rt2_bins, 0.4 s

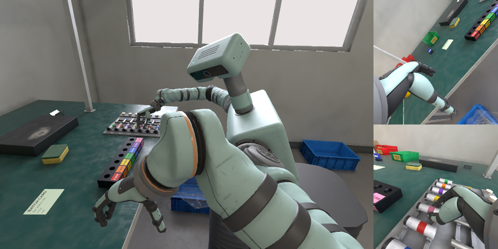R 622 -216 26, -6 64 -77, 99 10 0, 4, tips 13 27 104, 13 52 105, 5 37 59. L 355 433 194, 0 0 -100, -100 0 0, 81, tips 13 10 103, 18 -89 104, 3 -90 105. Base. Camera 224 648 494, 17 -88 -44, -98 -19 1

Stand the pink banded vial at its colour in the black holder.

0 127 133 143 115 121 134 255 128 128 128 128 128 128 128 128 127 128 128 128 128 128 128 0 128 128 128 128 128 128 128 128 128 128 128 128
